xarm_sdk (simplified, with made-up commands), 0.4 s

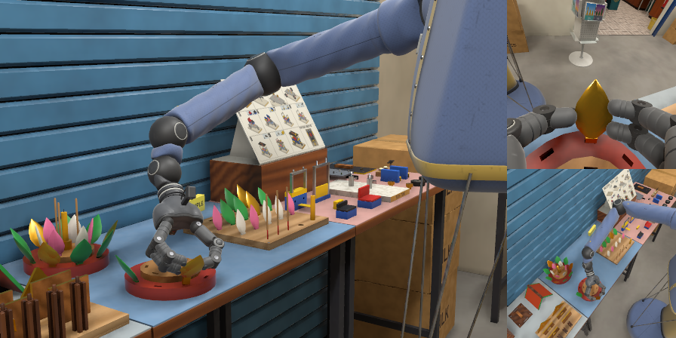R 609 95 48, -41 67 -62, 77 62 15, 36, tips 0 -29 158, 15 29 160, -15 30 160. Base. Camera 274 1370 503, 16 -97 -19, -99 -16 -1
arm.set_servo_cartesian([608.9, 95.0, 48.5, 166.1, -50.3, 139.3])
arm.set_gripper_position(201)
arm.move_thumb(0.0, -29.3, 158.0)
arm.move_index(15.2, 28.8, 159.7)
arm.move_middle(-15.2, 29.6, 159.6)
base.move(0.0, 0.0, 0.0)

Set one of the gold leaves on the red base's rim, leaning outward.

arm.set_servo_cartesian([611.3, 94.5, 46.6, 173.3, -56.0, 133.5])
arm.set_gripper_position(183)
arm.move_thumb(0.0, -28.3, 157.6)
arm.move_index(15.2, 27.0, 158.9)
arm.move_middle(-15.2, 28.2, 158.7)
base.move(0.0, -0.1, 0.0)
